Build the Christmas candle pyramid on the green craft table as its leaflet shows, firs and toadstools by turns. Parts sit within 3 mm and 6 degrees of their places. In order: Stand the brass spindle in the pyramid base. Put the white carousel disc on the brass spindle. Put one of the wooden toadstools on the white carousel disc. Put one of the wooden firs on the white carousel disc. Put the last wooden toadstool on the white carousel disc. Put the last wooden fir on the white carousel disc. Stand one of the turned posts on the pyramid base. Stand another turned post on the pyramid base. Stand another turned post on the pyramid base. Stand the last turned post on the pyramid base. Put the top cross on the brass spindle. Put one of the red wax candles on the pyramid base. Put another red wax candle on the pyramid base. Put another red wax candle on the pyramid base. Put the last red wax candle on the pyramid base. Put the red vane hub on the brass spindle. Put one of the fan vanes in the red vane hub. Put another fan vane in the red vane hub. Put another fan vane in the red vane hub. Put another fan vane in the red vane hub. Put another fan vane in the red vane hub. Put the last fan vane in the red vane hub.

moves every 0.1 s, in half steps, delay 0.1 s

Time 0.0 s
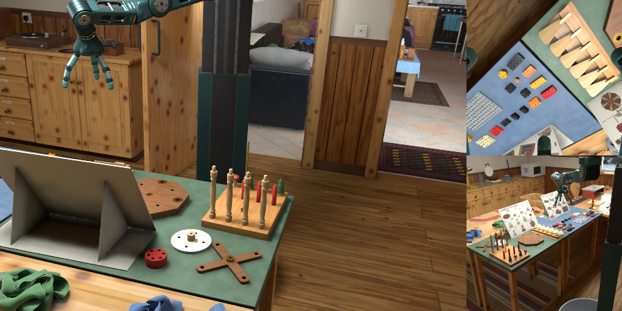C522 R387591638500600500504500400148t500416653i573542653m427542653e438527663

hold
R504500494500498500500t500506500i495497500m505497500
R513500482500494500500t500512500i490494500m510494500
R521502471497490499500t500511500i490494500m510494500
R527502464497488499500t500508500i491495500m509495500
R538504452497482499500t500506500i491495500m509495500
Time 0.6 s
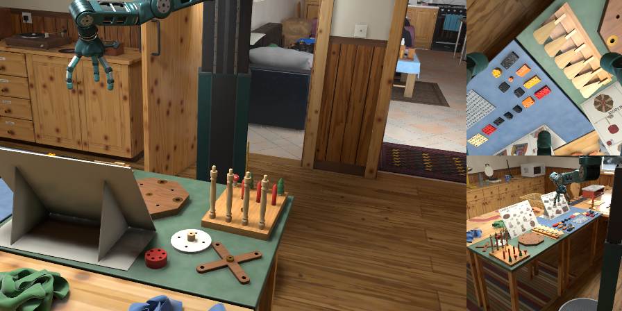C522 R391591633501600499510499400125t500429653i561535653m439535653e441528661

R552504434497476499500t500505500i491495500m509495500
R569504421497470497500t500506500i491495500m509495500
R578504418497468497500t500507500i491495500m509495500
R581506421497468497500t500508500i490494500m510494500
R585504424495468498500t500508500i490494500m510494500
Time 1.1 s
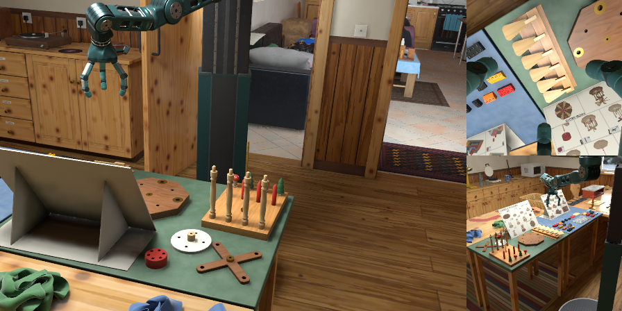C522 R408592614503600497535496406096t500439653i547527653m453527653e452531652

R589504429495468498500t500508500i490494500m510494500
R593504433497466497500t500508500i490494500m510494500
R594504437497466497500t500508500i489494500m511494500
R597504440497468497500t500510500i489494500m511494500
R601504445497468497500t500512500i489493500m511493500
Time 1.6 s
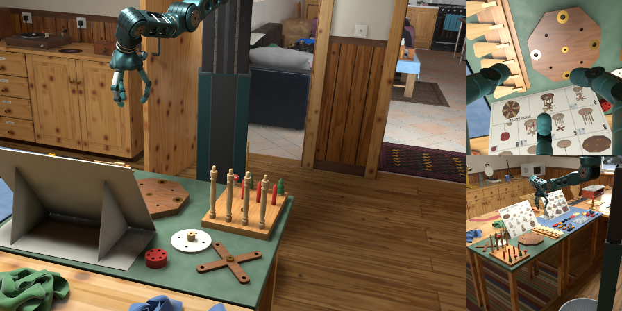C522 R432593596506600495561492421063t500453653i531518653m469518653e467536645

R603502449497466497500t500512500i489493500m511493500
R603504455497466497500t500513499i494497499m505497499
R605504461499466496500t500513499i495497499m505497499
R609504466499466496500t500513500
R610502470497466497500t500503499i493496498m508496498
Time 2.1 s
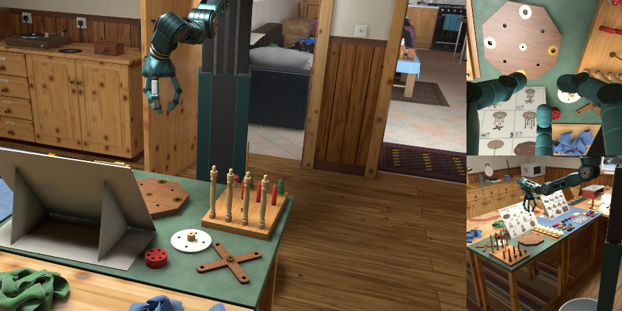C522 R460594584510599496582489443033t500474652i520512652m479512652e483540641

R611502476497466497500t500512494i480488490m520488490
R612502480499466496500t500502499i499499499m501499499
R614502485499466498500t500511497i492496496m507496496
R614504492499466498500t500495503i511506505m489506505
R614504498499466496500t500497501i503502502m497502502
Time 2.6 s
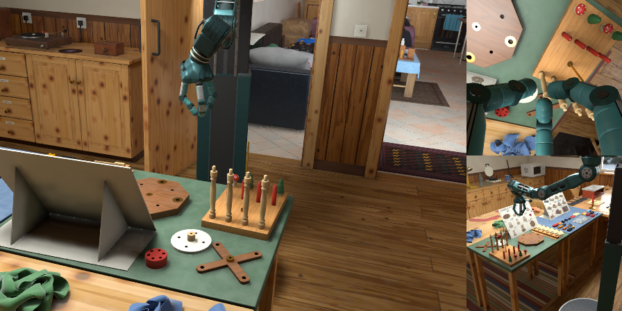C522 R490595580513599499595487471012t500483650i511506648m489506648e500544641

R613502500499466496500t500495503i509505504m492505504
R614502507499464498500
R614500513499464498500
R611500518499466496500
R611502523499466496500
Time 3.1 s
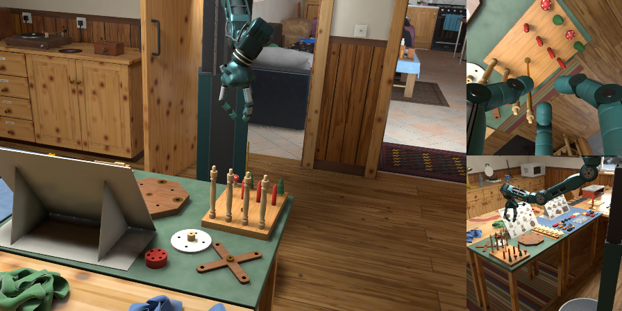C522 R519595582515599502599485502028t500478652i519511652m481511652e516548645

R611502529499464498500
R609502534497464499500
R606502539499464498500
R604500544499464498500
R602500550499464498500
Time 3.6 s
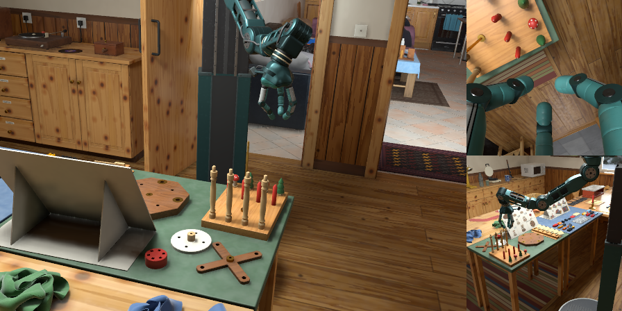C522 R548596591515599506593484534028t500478652i519511652m481511652e530552652

R599502555499464498500
R598500557499462498500
R596500562499462498500
R592500568499464498500
R589500573498464501500
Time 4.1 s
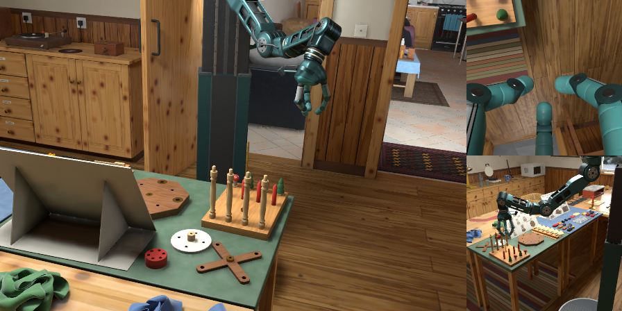C522 R573596607513599510576484563028t500478652i519511652m481511652e542557662

R584500577498462501500
R581500581499462498500
R576500585499462498500
R571500589499462498500
R567500593498460501500
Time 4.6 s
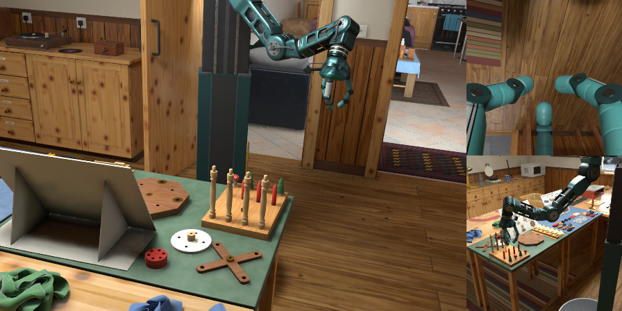C522 R594596628509599512550485585028t500478652i519511652m481511652e551561676

R562500597498460501500
R558498598497460499500
R552498600499462498500
R547498604500460500500
R544498605498460501500
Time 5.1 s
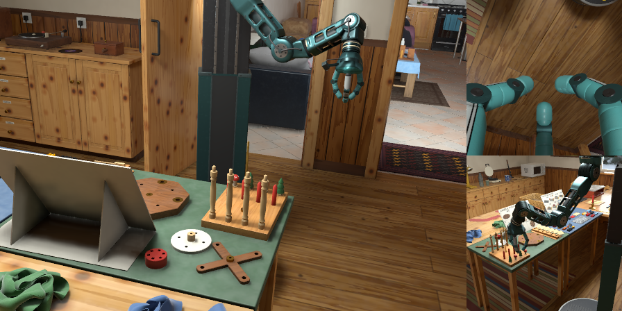C522 R609596654504599512516487598028t500478652i519511652m481511652e556565690

R536500608497460499500
R530498610497460499500
R525498612497458499500
R520498612497458499500
R512498613497458499500
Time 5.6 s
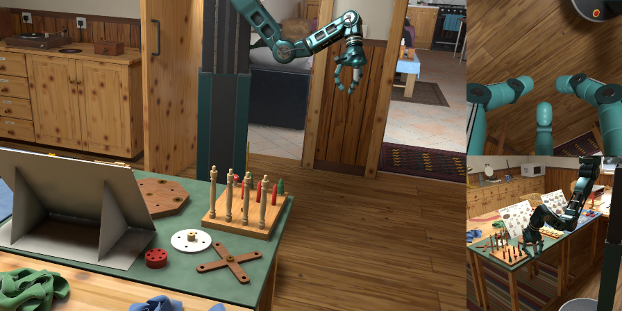C522 R617595683501600509479491597028t500478652i519511652m481511652e557569706

R507496615496458500500
R502496614496458500500
R496498615497458499500
R489496613497456499500
R482496613495456498500
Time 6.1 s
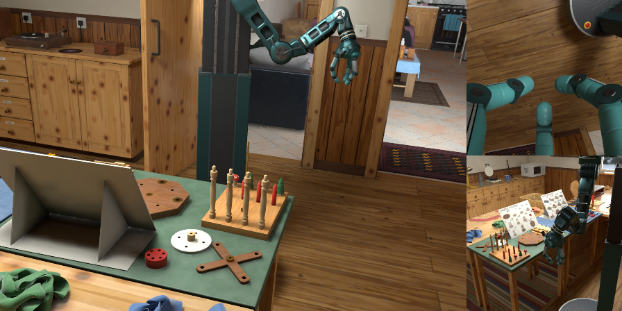C522 R617594713499600505444495582028t500478652i519511652m481511652e553572721

R484496583497468497500
R491498540500484500500
hold
R501500497
hold
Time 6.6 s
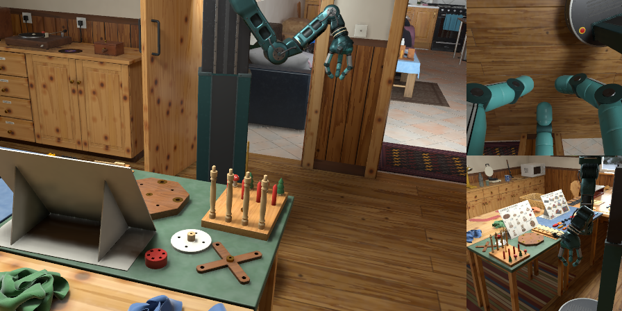C522 R615594724498600503432497573028t500478652i519511652m481511652e551574726

hold
R487498539497486499500
R477496575497470497500
R476496573497470497500
R482498549497480499500
